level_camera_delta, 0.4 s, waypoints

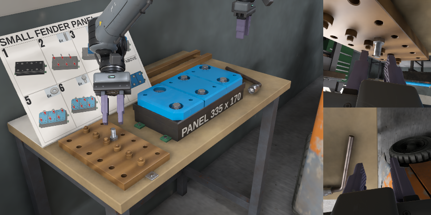R 298 399 1289, 0 100 0, 54 0 84, 40. L -132 463 777, 4 71 -70, 100 0 5, 28. Base. Camera 511, -1 48 88, 100 1 0

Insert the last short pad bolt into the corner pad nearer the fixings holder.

R500500500500501500500 L502509495500515500500 B500501500
